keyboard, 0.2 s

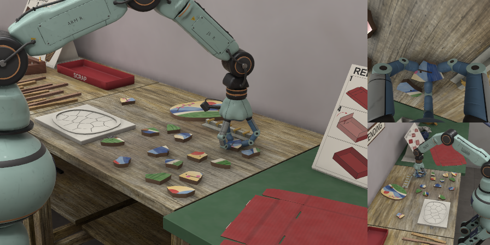R 152 654 1558, 0 100 0, 66 0 75, 41, tips 0 -30 134, 24 13 132, -24 13 132. Base. Camera 660, 0 35 94, 100 -1 0

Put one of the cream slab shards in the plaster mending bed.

> a1 r17 q1 x15
